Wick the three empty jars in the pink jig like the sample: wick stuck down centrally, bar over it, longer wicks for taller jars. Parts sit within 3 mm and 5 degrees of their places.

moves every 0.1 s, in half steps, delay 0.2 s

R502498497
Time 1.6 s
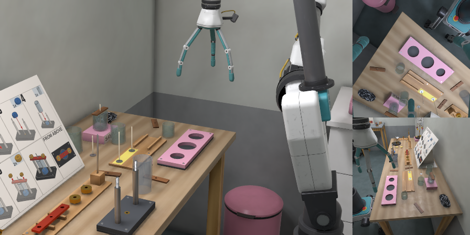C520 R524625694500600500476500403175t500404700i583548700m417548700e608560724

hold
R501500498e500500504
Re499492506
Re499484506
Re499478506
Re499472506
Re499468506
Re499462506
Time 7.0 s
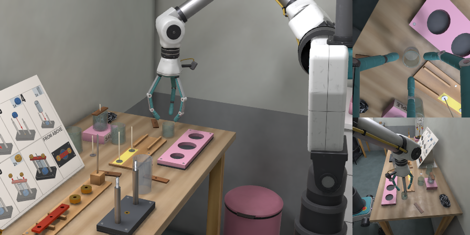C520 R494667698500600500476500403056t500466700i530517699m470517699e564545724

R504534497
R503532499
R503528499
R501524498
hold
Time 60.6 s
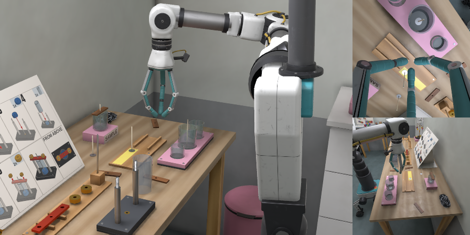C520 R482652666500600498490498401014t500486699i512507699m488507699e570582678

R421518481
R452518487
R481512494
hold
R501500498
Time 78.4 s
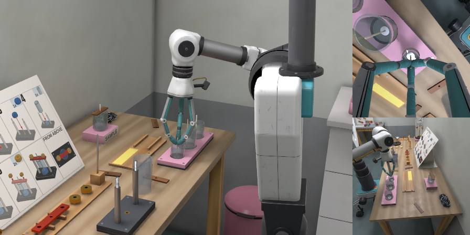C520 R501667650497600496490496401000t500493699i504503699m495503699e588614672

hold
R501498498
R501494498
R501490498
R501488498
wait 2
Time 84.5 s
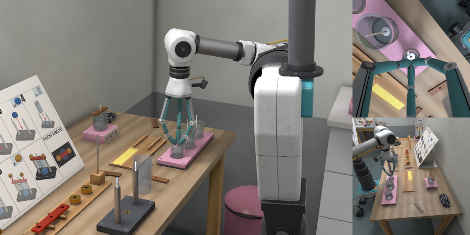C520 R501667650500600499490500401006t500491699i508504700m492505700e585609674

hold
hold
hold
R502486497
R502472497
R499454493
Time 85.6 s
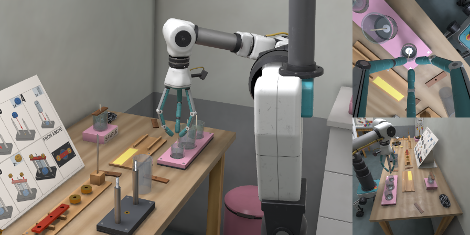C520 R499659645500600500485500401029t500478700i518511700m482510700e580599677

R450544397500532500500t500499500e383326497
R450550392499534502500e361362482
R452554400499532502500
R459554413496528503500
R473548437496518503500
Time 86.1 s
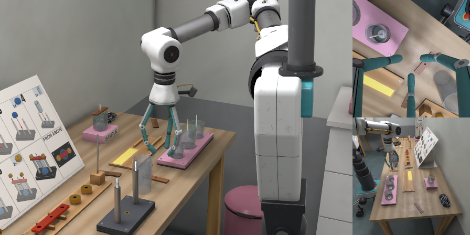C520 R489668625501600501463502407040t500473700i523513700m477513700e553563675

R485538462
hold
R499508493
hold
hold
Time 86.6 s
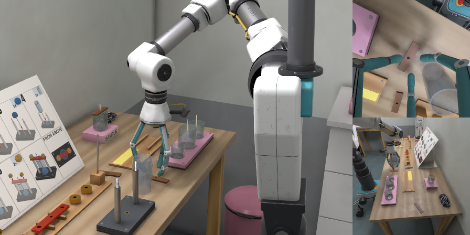C520 R485675617500600500456500410040t500473700i523513700m477513700e540559672

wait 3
R503500499
hold
hold
R501498498
hold
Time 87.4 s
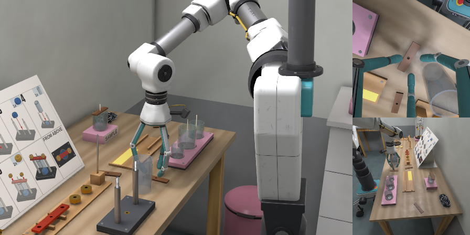C520 R485675617500600500456500410040t500473700i523513700m477513700e540560672

hold
R501504498
R501512498
R502520497
R502524497
R502522497
R501518498
R501510498
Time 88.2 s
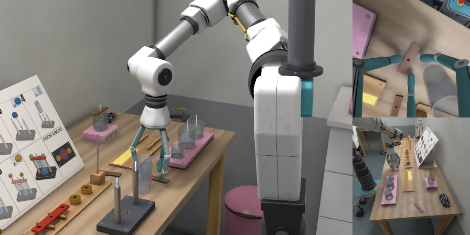C520 R485679617500600500456500410040t500473700i523513700m477513700e538561672

hold
hold
Rt500503500i497498500m503498500
Rt500505500i495497500m505497500
Rt500505500
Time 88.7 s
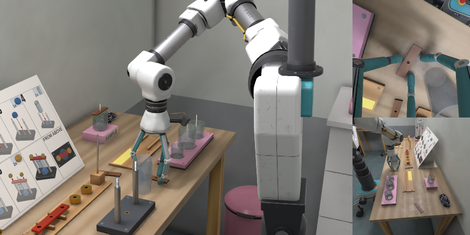C520 R485681617500600500456500410039t500474700i522513700m477513700e537561672

Rt500505500i495497500m505497500
Rt500505500i495497500m505497500
Rt500505500i495497500m505497500
Rt500500499i495497500m505497500
Rt500499499i494496499m505497499
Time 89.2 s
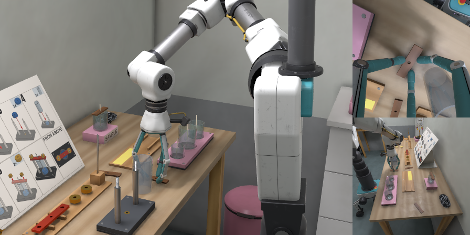C520 R485681617500600500456500410024t500481700i515509700m485509700e537561672

Ri494496499m506496499
Ri495496499m505496499
Rt500499500i495496500m504497500
Rm504497500
Ri496497500m504497500
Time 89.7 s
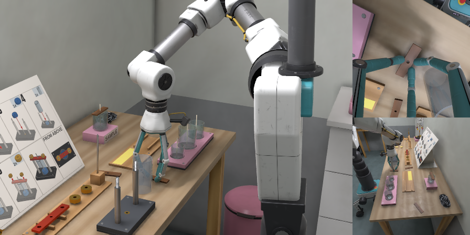C520 R485681617500600500456500410016t500478699i508506700m491506700e537561672

Ri495496499m505497500
Rt500500501m505497500
Rt500503499i495496498m504497498
R501500498t500508497i491494495m509494495
Rt500508497
Rt500508498i491494496m509495496
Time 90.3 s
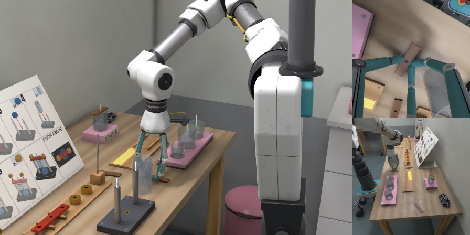C520 R485681617500600500456500410010t500478699i505503700m495503699e537561672

Rt500507499i490494496m510495496
Ri488494495m511494495
Rt500509498i487493494m512493494
Ri486492494m513493494
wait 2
R501490498
R502476501
R508454514
R517436530500498500500
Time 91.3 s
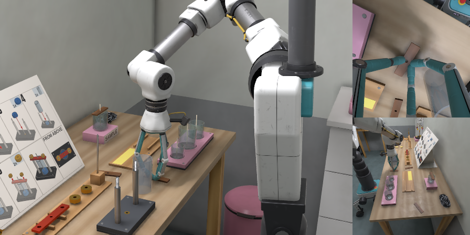C520 R485680617500600500456500410007t500480698i504502699m496502699e538561672

R532430557500496500500e628544530
R541432578500494500500e655580534
R550438592500492500500e661630527
R551442594500492500500e647672515
R547450588501492498500e613694499
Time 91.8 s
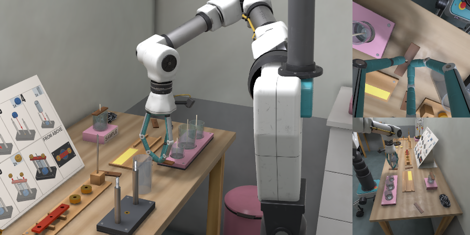C520 R490668628499600499458499409007t500480698i504502699m496502699e564572677

R542460581501492498500e581684486
R532476559
R523492538
R514498519
hold
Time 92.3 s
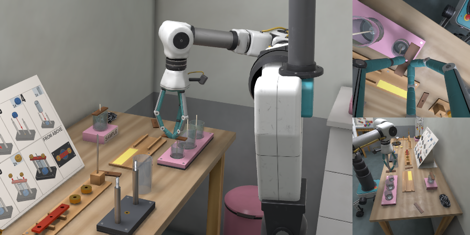C520 R498659645499600498463497407007t500480698i504502699m496502699e581605676

R502498501
hold
hold
hold
R500502496503500499500
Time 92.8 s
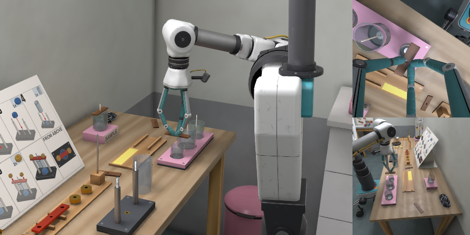C520 R500660647500600499463499407007t500480698i504502699m496502699e582606676

R500506496505500498500
R500508496
R500510496
R499512497
R499516497
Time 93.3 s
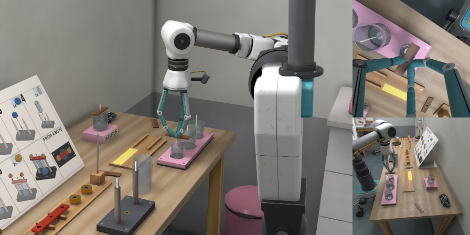C520 R500661647501600501463501407007t500480698i504502699m496502699e581604676

R501520498
R502524497
R502526497
R501524498
hold
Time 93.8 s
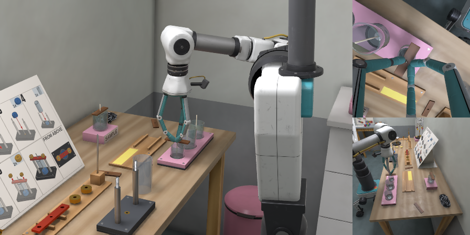C520 R500665647501600501463501407007t500480698i504502699m496502699e582606676

hold
hold
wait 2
R499500497
hold
hold
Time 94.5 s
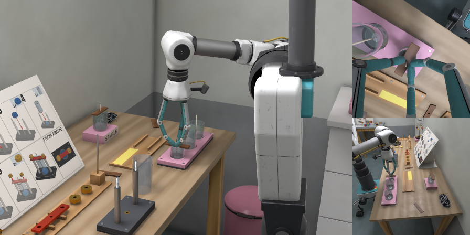C520 R500668647501600501463501407007t500480698i504502699m496502699e582607675

R499498497i487493494
R499496497t500506499i494497497m505497497
Rt500499500i508505500m492505500
Rt500494501i518510501m483510501
Rt500493501i518510501m483510501
Rt500494501
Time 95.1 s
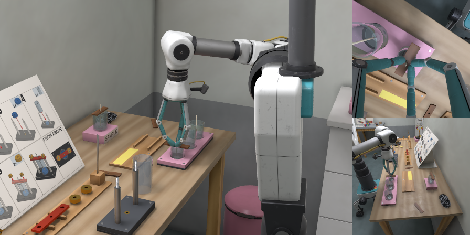C520 R500668647501600501463501407018t500479699i511506699m489506699e582607675

hold
hold
hold
R500484496
R497470496t500501500
R492450493
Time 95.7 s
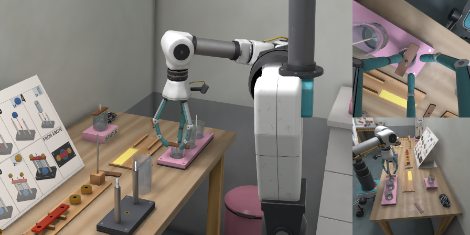C520 R500668647501600501463501407040t500473699i523513700m477513699e582607675

R482444488
R462456479500498500500
R441478470500494500500e436330512
R421502461500492500500e404310499
R403520453499490502500
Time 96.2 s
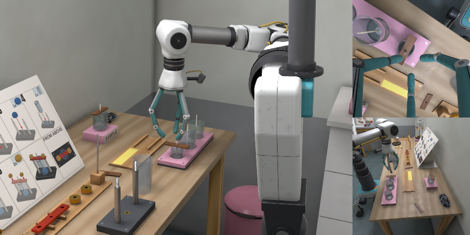C520 R494659645501600501464501407039t500474699i523513700m477513699e575586678

R389530445499488502500
R383534442496486503500
R383536439496486503500
R384536440496488503500
R390538443498488503500e369498459
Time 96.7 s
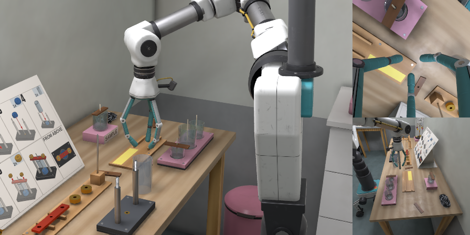C520 R472665634501600501472501404039t500474699i523513700m477513699e543556671

R398540448498488503500
R419538457498490503500
R448534471
R473524483
R490514492
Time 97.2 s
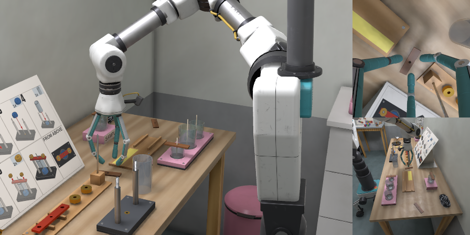C520 R451673624501600500480500402039t500474699i523513700m477513699e518556662

hold
hold
hold
hold
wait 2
R504496497
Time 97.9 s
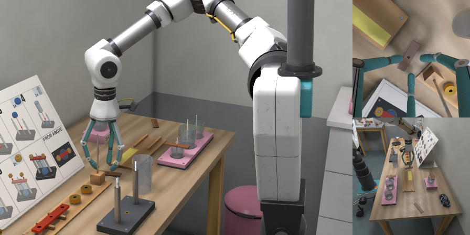C520 R450675623500600500480500402039t500474699i523513700m477513699e517557662

hold
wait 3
R503504499
R503512499
R503522499
R503526499
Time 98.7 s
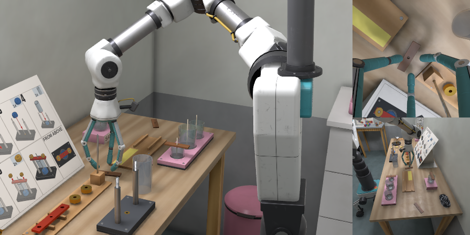C520 R450676623500600500480500402039t500474699i523513700m477513699e517557662

R504524497
R504518497
R502510497
hold
R501500498
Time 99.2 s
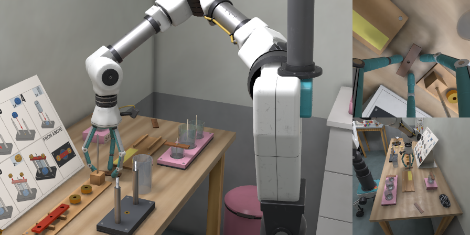C520 R451681623500600500480500402039t500474699i523513700m477513699e515559662

Rt500503500i497499500m502499500
Rt500505500i495498500m504498500
Rt500505500m504498500
Rt500505500i496497500m504498500
Rt500505500i496497500m504498500
Rt500505500i496497500m504498500
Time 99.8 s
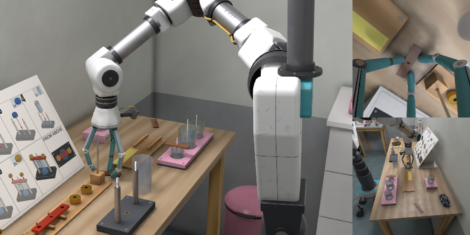C520 R451681624500600500480500402030t500479699i519511699m481511699e515559662

Rt500499500i496497500m504497500
Rt500499500i495497500m504497500
Rm504497500
Ri495497500m505497500
Ri495496500m505497500
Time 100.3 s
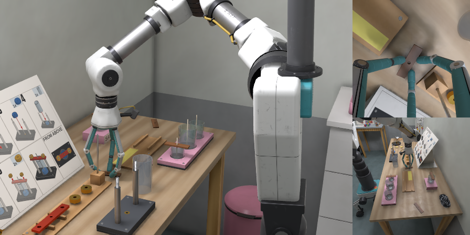C520 R451681624500600500480500402023t500479700i514509700m486509700e515559662

Ri495496499m505496499
Ri494496499m505496499
Ri494496499m505496499
hold
Ri495496499m504496499
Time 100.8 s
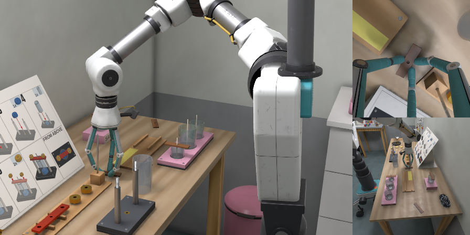C520 R451681623500600500480500402017t500478700i509507700m491507700e515559662

Ri495496499m504496499
Rm504496500
Ri496496500m504496500
Rt500503499i499497499m501498499
Rt500508498i494494497m506495497
Rt500510497i491493495m509493495
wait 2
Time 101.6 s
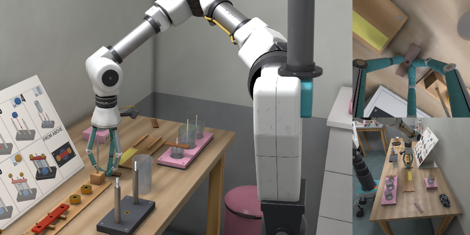C520 R451681623500600500480500402011t500478700i505505700m494505700e515559662

Rt500507498i491493496m509494496
Rt500508498i490492495m510493495
Rt500509498i488492495m512492495
Rt500510497i487491494m513491494
hold
R503496499
R503484499
R514466508
R534446521500502500500e559488526
R560438540500504500500e593496542
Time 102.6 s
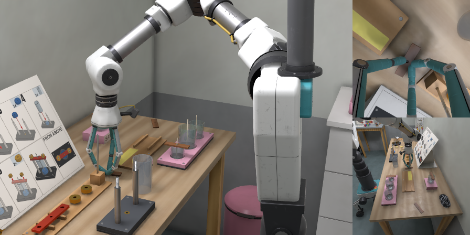C520 R451679624500600500480500402007t500482699i504504699m495504699e516558662

R582442559500508500500e622504552
R594448570498508499500
R599452573498510499500
R602454572498510499500
R602454572500510500500
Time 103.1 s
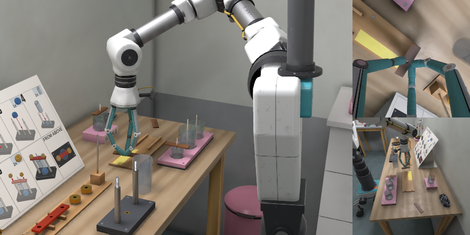C520 R467668637499600499475499403007t500482699i504504699m495504699e542559672

R601456570500508500500e657612530
R596458567501508498500e644652521
R590460564499508497500e621696505
R592458565499508497500e595708486
R593458568499508497500e577684472
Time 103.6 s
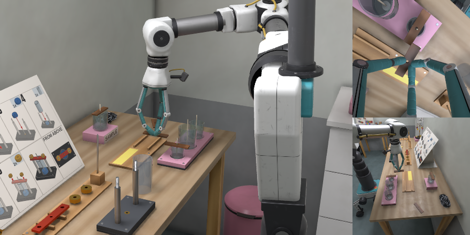C520 R488658652498600497469497405007t500482699i504504699m495504699e574585678

R596460569501510498500e568632464
R589468563502510497500e561580468
R568482547502508497500e548542476
R544496529e534518484
R522500514
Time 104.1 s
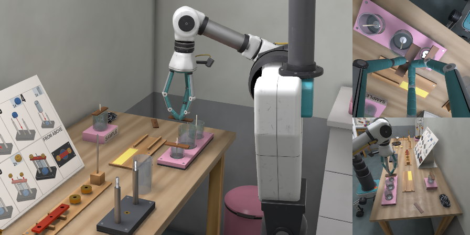C520 R505652665498600496463495407007t500482699i504504699m495504699e589614672

hold
hold
hold
hold
hold
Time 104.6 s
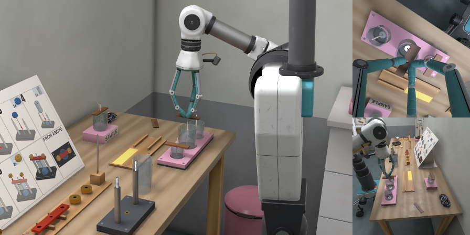C520 R508652667499600497462496407007t500482699i504504699m495504699e591614671

hold
R499498497
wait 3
R500500496505500498500
R499502493509500496500e502478505
R499504490510500494500
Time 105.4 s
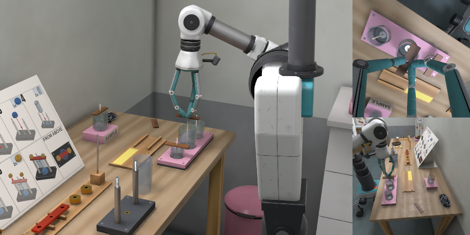C520 R508652668499600497462497407007t500482699i504504699m495504699e591614671

R499506493509500496500
R498506495e506486501
R502510497e513490498
R502512497500500500500e513490498
R502516497e511496497
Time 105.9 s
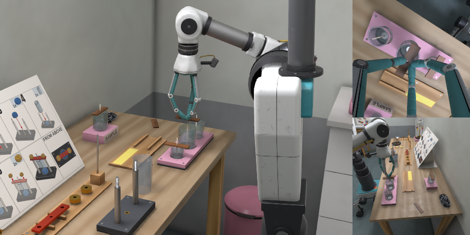C520 R508654667502600503462503407007t500482699i504504699m495504699e591609673

R501518498
R501522498
R502522497
R502522497
hold
